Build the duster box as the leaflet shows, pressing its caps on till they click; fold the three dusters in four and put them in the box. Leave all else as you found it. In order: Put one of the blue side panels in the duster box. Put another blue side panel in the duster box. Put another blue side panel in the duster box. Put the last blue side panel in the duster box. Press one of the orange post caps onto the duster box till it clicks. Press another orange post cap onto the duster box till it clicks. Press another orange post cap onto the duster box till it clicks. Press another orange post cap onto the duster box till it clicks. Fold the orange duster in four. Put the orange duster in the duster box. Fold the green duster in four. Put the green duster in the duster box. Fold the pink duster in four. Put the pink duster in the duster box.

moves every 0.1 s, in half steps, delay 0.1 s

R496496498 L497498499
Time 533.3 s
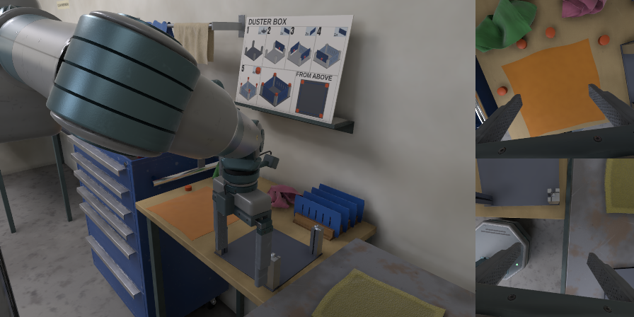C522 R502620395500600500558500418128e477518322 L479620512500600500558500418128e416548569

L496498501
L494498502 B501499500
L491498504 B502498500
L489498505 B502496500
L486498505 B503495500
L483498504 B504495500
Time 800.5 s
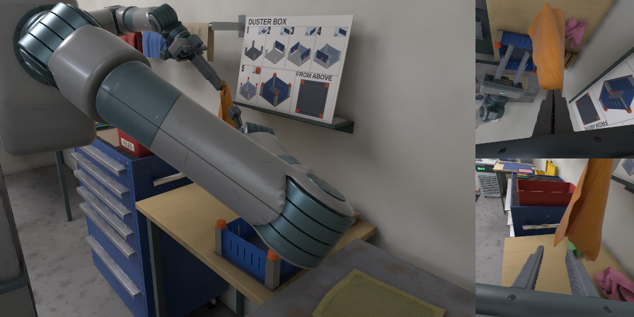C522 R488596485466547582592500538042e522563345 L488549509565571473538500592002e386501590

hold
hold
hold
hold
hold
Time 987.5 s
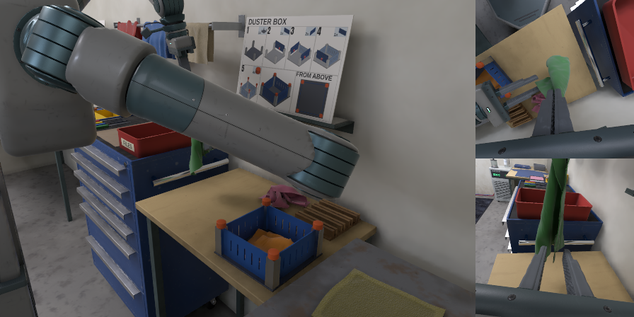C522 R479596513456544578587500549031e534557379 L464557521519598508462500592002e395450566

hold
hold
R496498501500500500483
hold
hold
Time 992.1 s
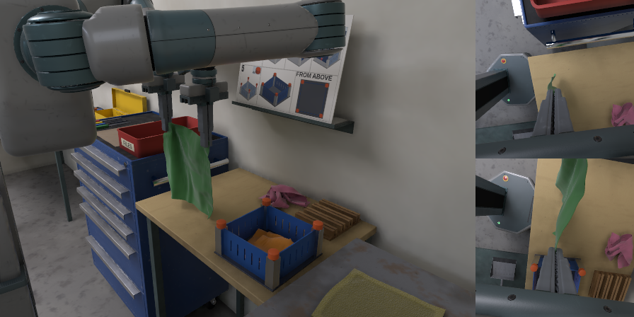C522 R478585481501600500574500567002e537506421 L443585521500600500574500567002e399478581

hold
hold
hold
hold
hold
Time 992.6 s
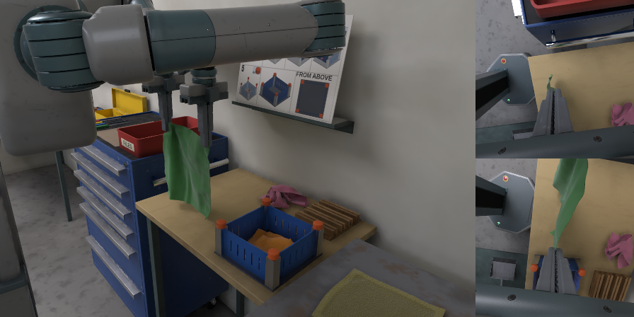C522 R478585481500600500574500567002e537506421 L443585521500600500574500567002e398479581

hold
hold
hold
hold
hold
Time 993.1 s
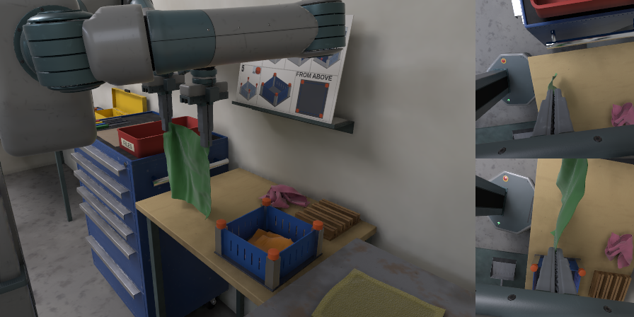C522 R478585481500600500574500567002e537506421 L443585521500600500574500567002e398478581

hold
hold
hold
hold
hold
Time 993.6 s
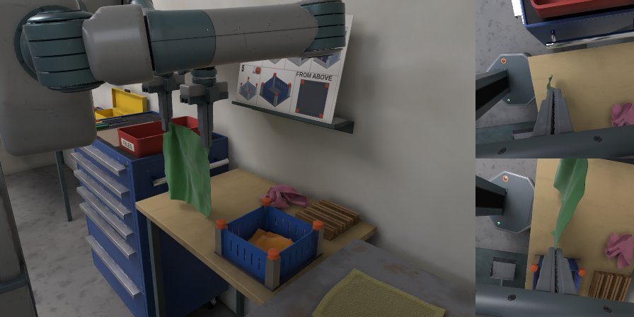C522 R478585481500600500574500567002e537506421 L443585521500600500574500567002e398478581

hold
hold
hold
hold
hold
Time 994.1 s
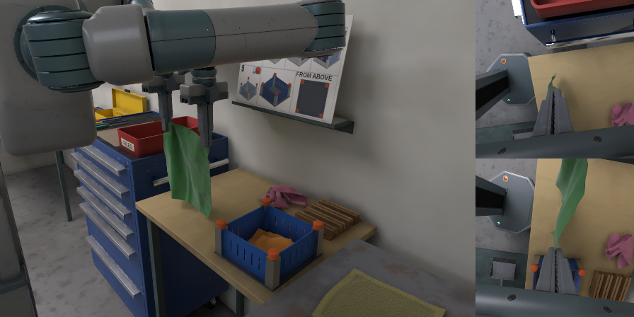C522 R478585481500600500574500567002e537506421 L443585521500600500574500567002e398478581

hold
hold
hold
hold
hold
L499500498501500502500
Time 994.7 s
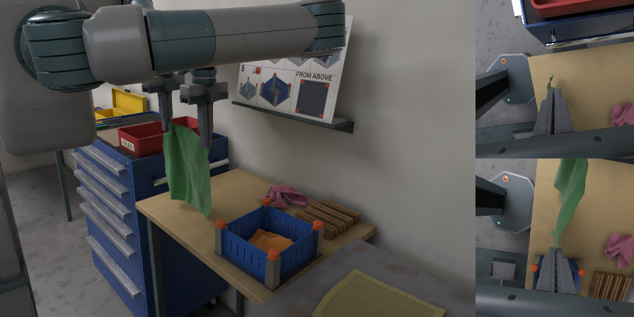C522 R478585481500600500574500567002e537506421 L443585521500600500574500567002e398478581

L497500499502500503500
R502498499 L497500502507500507500
R504498499 L498500504511500509500
R506498498 L499500506516500513500
R506500498 L500500507517500515500
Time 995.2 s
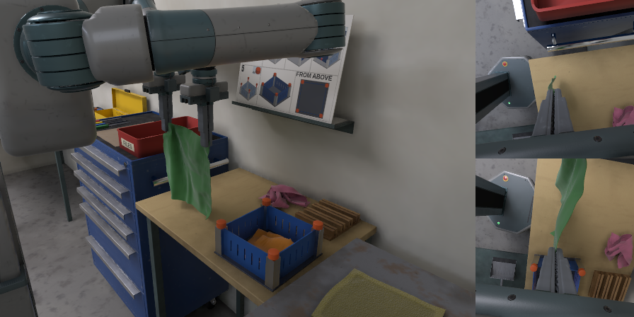C522 R479585481500600500574500567002e537506421 L442586521497600503574500567002e402478579

R506500498 L497498507517500515500
R504500499 L497498507516500513500
R502498499 L496498505512500511500
R502498499 L498500504508500509500
L498500501
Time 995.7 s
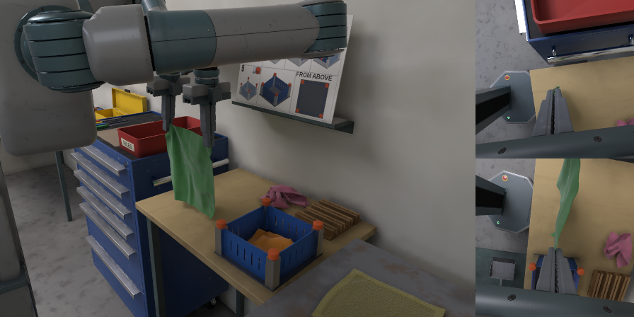C522 R480585482500600500574500567002e537506420 L442586523487598515574500568002e412475574

R499498498
hold
hold
hold
hold
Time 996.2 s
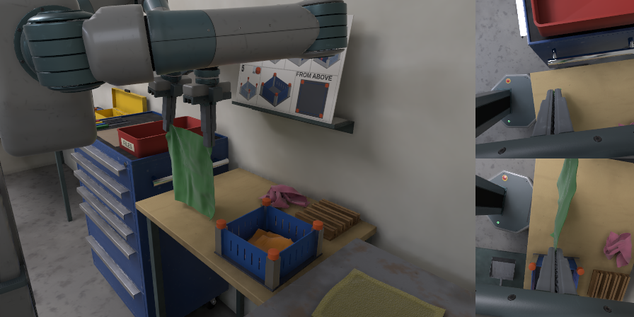C522 R480585482500600500574500567002e537506420 L442586523485597516574500568002e414475573

hold
hold
hold
hold
hold
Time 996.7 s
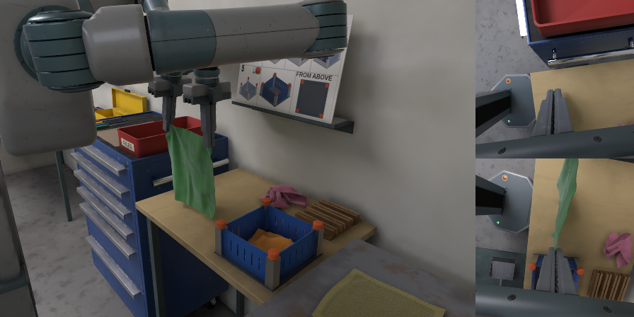C522 R480585482500600500574500567002e537506420 L442586523485597516574500568002e414475573

hold
R499498498 L497498499503502501500
R502498499 L498498501504502502500
R503498498 L498500504505500504500
R506498498 L501500504506500505500e521494485
R505498497 L499500503507500507500
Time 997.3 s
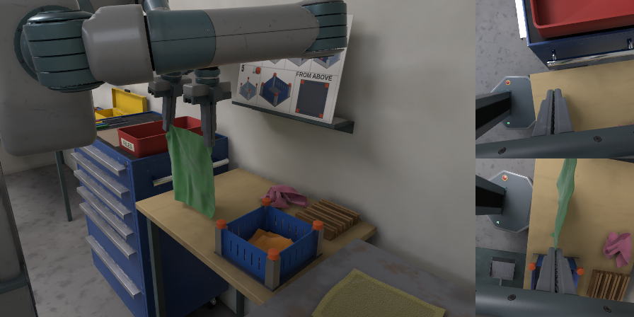C522 R481585482500600500574500567002e537506420 L442586524484597518574500567002e415475572

R505498497 L499498503
L498498501504500502500
hold
hold
hold
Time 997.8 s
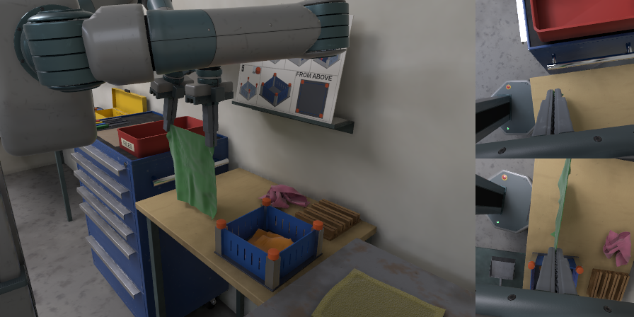C522 R482585481500600500574500567002e537506419 L442586525481596521574500567002e418473570

hold
hold
hold
hold
hold
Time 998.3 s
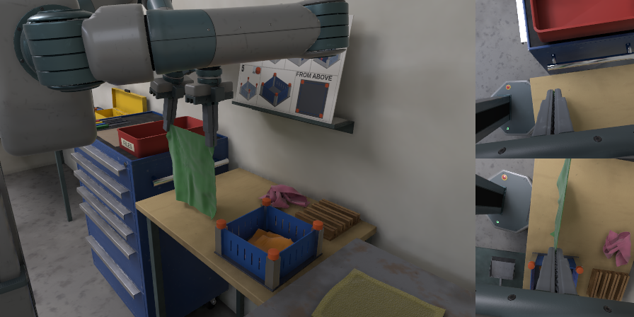C522 R482585481500600500574500567002e537506419 L442586525481596521574500567002e418473569

hold
hold
hold
hold
hold
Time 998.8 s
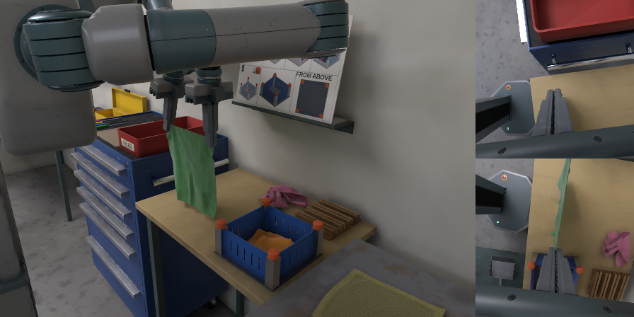C522 R482585481500600500574500567002e537506419 L442586525481596521574500567002e418473569

R494500502 L494500502
R487502506 L489502505
R477506516 L477506513e476526526
R465508524 L469508521e464540536
R457512532 L458512531e450546547
R452514536 L452514536e442548547
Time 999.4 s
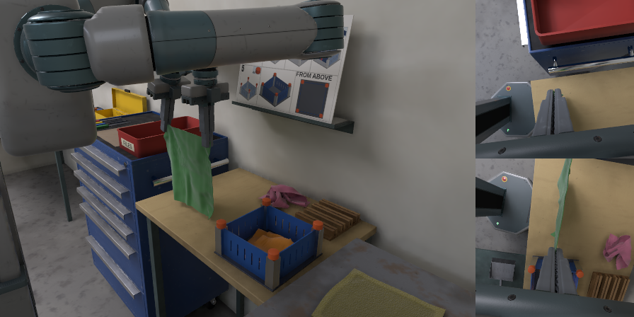C522 R478586484500600500574500567002e536507423 L439587527481596521574500567002e415476573

R456516535 L456518535e442554547
R467520533 L467520533e453550534
R483526528 L484526526501500502500
R500532522 L500530522
R514536517 L516536516
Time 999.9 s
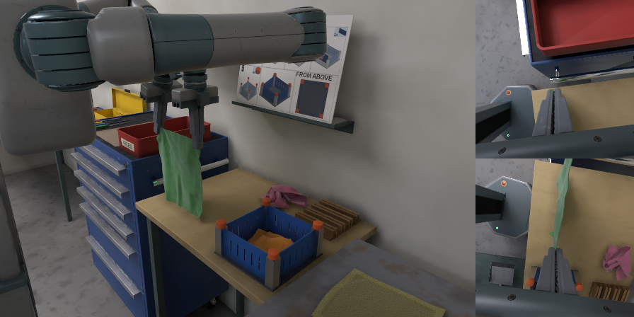C522 R471591492501600500574500567002e532510434 L432592535480596521574500567002e404486581

R523538513 L523538513
R525540512 L525540512e512546507
R525540512 L526540514e505558511
R526540514 L523540513e506556508
R526540514 L525540515
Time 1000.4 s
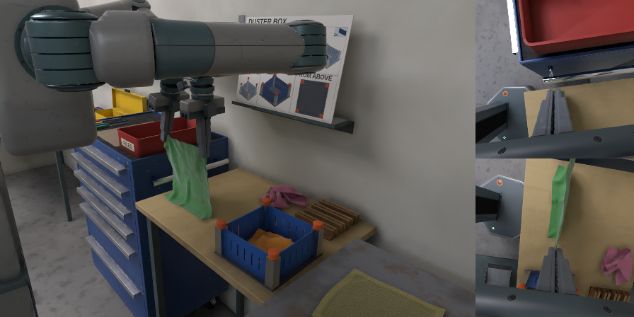C522 R476599495500600500574500567002e532516434 L437600538480596521574501568002e406494583

R526538509 L527536511
R526532506 L528532505
R527526501 L528526498
R527518494 L526518492
R526512485 L527510486
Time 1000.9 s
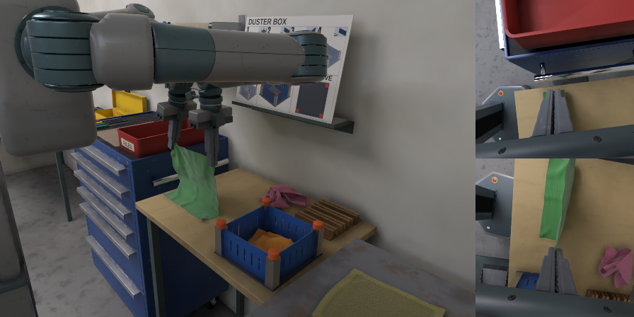C522 R482607497500600500574500567002e532521433 L442608540480596521574500568002e409501583

R527504479 L527504479
R527502476 L527502476
R527500476e513492469 L526500475
R527500476 L527500476
R526498477 L527500476
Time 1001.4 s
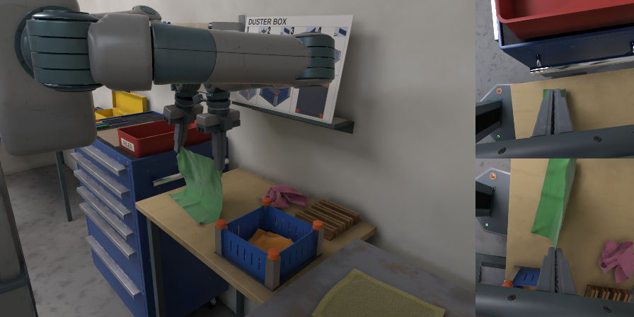C522 R488608494500600500574500567002e535521427 L448609537480596522574500568002e415503580

R525500476 L526500477
R525500476 L526500477
R525500476 L525500476
R527500476 L525500476
R527500476 L526500475
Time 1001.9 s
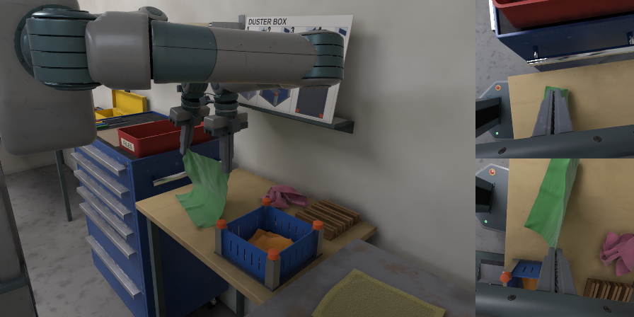C522 R493608489500600500574500567002e537520421 L454609532480596521574500568002e421504577

R527500476 L527498476
R526500477 L527498476
R525500476 L526500477
R523500477 L522500480
R521500481 L519500482e525500480
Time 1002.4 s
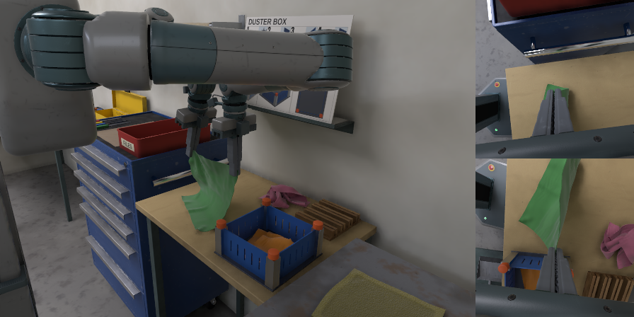C522 R499609485500600500574500567002e539520414 L460610528480596522574500568002e428505573

R514498485 L514500485
R509498489 L509500489
L505498494
hold
hold
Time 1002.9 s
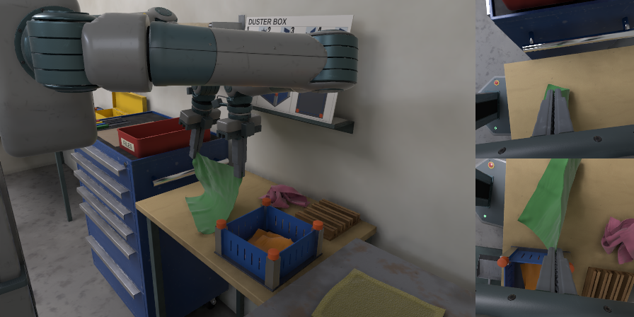C522 R502609482500600500574500567002e540520410 L463610525480596522574500568002e431505570

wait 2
R499500498500502500500 L500500500500502500500
R499502498500504500500 L504502502500504500500
R501506497500508500500 L512506507500508500500
R502510499500512500500 L521508510500512500500
R502512496500516500500 L528512512500516500500
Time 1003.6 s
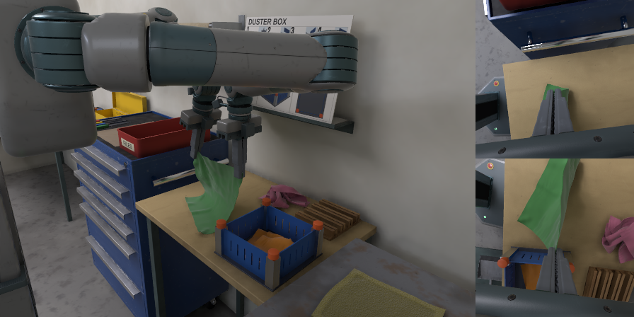C522 R502609482500600500576500566002e540521409 L464610526480596522575500566002e432505570

R502514496500518500500 L535514515502520499500
R502516496500520500500 L536516517501522497500
R502518496500520500500e498512501 L536516517501522497500
R502518496500520500500e498510501 L536518517499520498500
R501518497500520500500 L536518517500520500500
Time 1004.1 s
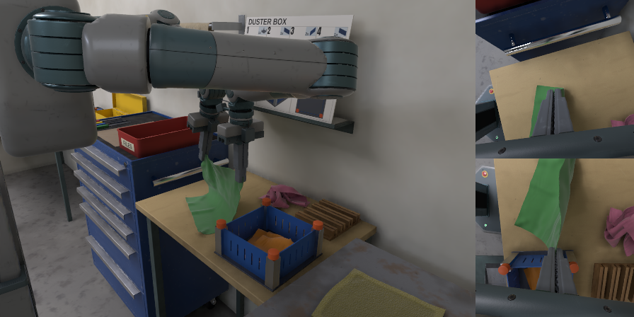C522 R503613482500600500583500555002e540523409 L471614529484596524583500555002e434507568

R501520497502520499500 L536518517500520500500
R498522497502520499500 L536520517502520499500
R498522497502520499500 L535520515502520499500
R498520497500520500500 L535520515500520500500
R498520497500520500500 L532518515500520500500
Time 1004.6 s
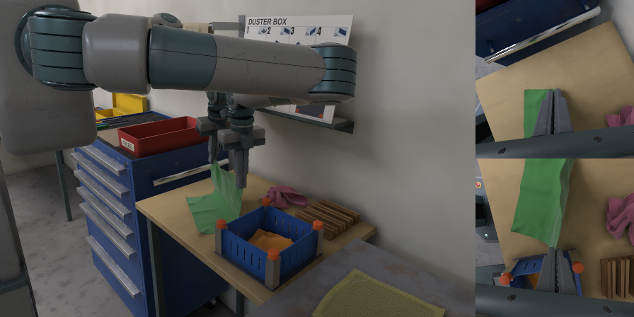C522 R503618481500600500590500543002e540526408 L479618533487596526590500543002e436510567

R498516497500516500500 L528516512499518498500
R499512498500512500500 L520512511501512497500
R499508498500508500500 L512508507502508499500
L507504503
L503502501500502500500
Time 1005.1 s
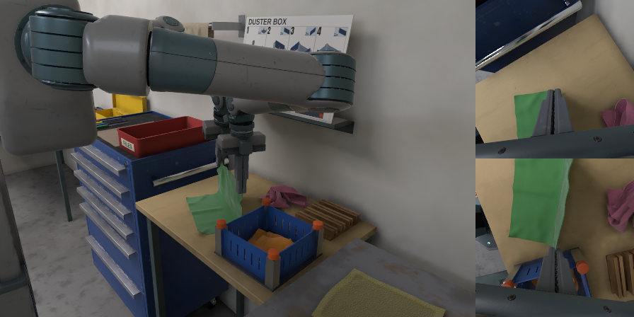C522 R503621481500600500595500533002e540529408 L485621535491596528594500533002e437512566

hold
hold
hold
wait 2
R493500497 L493500497
R491502497501502497500 L491502497501500497500
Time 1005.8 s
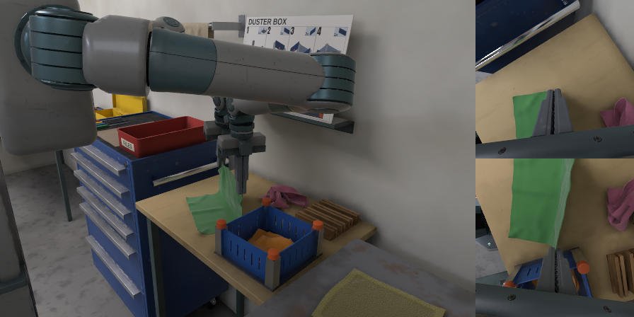C522 R503621481500600500595500532002e540529408 L485622536491596528595500532002e438512565

R484508494503502493500 L484506494501502494500
R477510491503500491500 L477510491502502489500
R469514490504500488500 L470514489503500486500
R466516489504500485500 L465516488503500486500
R464520490504500485500 L465520488503500486500
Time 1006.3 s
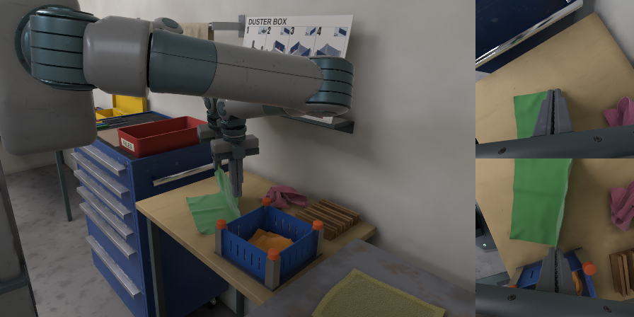C522 R500624479506600502595494531002e539531409 L481624534497596529595494532002e436513567

R464522490504500485500 L465522488501500484500e488512511
R465526488505500487500e494520519 L465524488501500484500e486518512
R465526488505500487500e488526525 L467524487503502486500
R466526489505500487500 L467526487503502486500
R466526489505500487500 L468528488503500486500
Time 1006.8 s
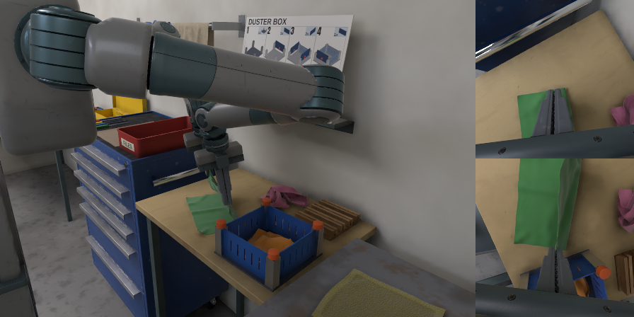C522 R493629477516599505594483531002e537536414 L475629532507595531594483531002e432516570

R468528488504500488500 L468528488503500486500e476554514
R469528490504500488500 L468528488503500486500e466566518
R469530490504500488500 L470530489503500486500e467568515
R469530490504500488500 L472530490503500486500e472556512
R470532489504500488500 L470532489503500486500e478548507
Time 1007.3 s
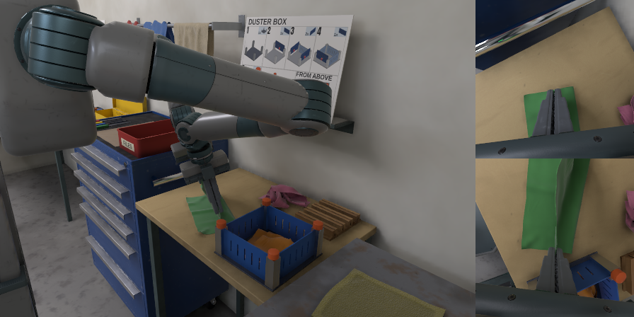C522 R486635475525597508592474530002e533544420 L468636530516593532592474531002e427527573

R473532489504500488500 L472532488504502488500
R473534489504500488500 L475532488502502489500
R477536491504500488500 L476534490502500489500
R480534492503500491500 L478534493500500490500
R481530494503500493500 L483530492502500492500
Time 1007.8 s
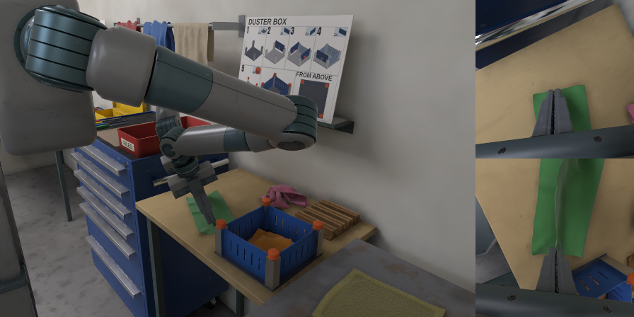C522 R481643473533594510589466530002e528553425 L463643528524591534589466530002e424537573

R485522493 L487522495
R491516494502500496500 L491514494
R495508496 L495508496501500497500
hold
hold
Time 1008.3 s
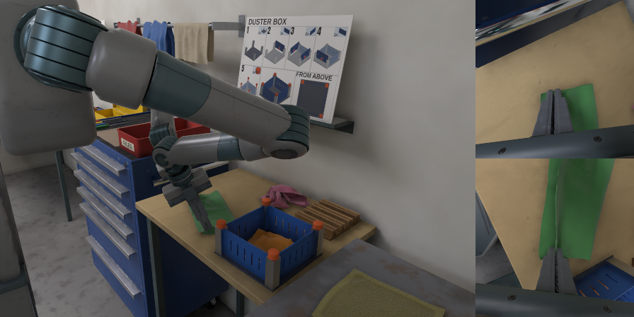C522 R479647473536593512588463529002e525558426 L461647527527590534588463529002e422542573

hold
hold
R499498498500500500510 L499498498500500500510
R499498498500500500505 L499498498500500500505
hold
R499498498500500500497 L499498498500500500507
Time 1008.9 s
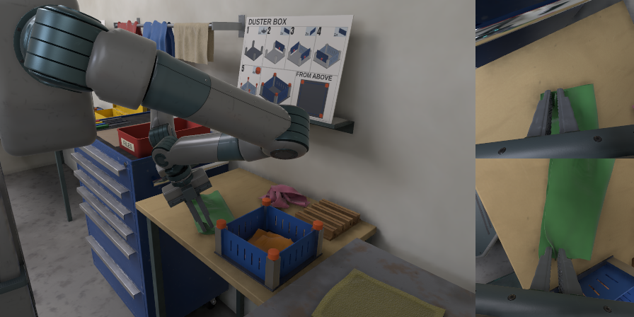C522 R479647473536593512588463529012e525558426 L461647527527590534588462529004e421543573

R499498498500500500507
hold
R499498498500500500511 L498496497500500500510
hold
R497496499
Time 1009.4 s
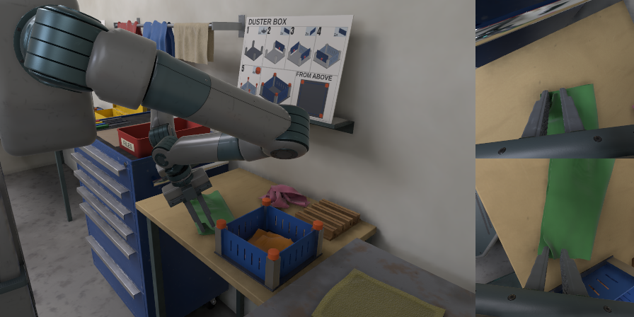C522 R479647473535593512588463529022e525558426 L461647527527590534588462530021e421543573

hold
R496496498500500500505 L497498499500500500506
L497496499
hold
hold
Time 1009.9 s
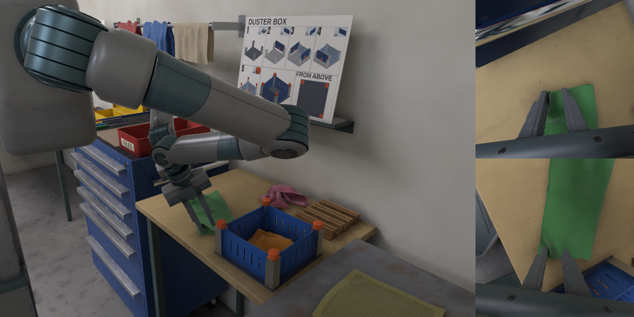C522 R479646473535593511588463529027e525558427 L461647527527590534588463530027e421543573

hold
R498498497 L496496498
R496494498 L495494496
R492490496 L492490496
R491484497e500490510 L489484495
R488478496502502499500 L488478496501502502500
